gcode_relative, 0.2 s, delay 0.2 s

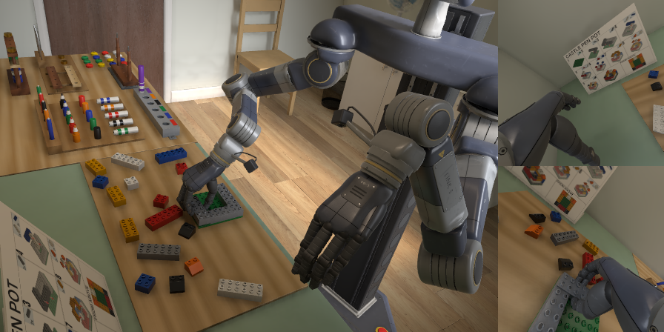R 464 -238 38, 2 0 -100, 97 -23 2, 26, tips 15 26 124, 23 67 125, 6 67 125, -10 43 56, -22 42 51. L 547 187 287, 0 0 -100, -100 0 0, 96, tips 15 12 123, 21 -106 124, 4 -106 125, -13 -107 122, -28 -104 102. Base. Camera 962 393 718, -61 -57 -55, -74 66 12

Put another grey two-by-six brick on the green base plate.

T1 G91 G1 X0.0 Y0.0 Z0.0 A0.0 B0.0 C0.0 S34.4
T1 M100 (thumb) -0.1 -3.2 -0.1
T1 M100 (index) 0.2 2.9 0.1
T1 M100 (middle) -0.1 2.9 0.2
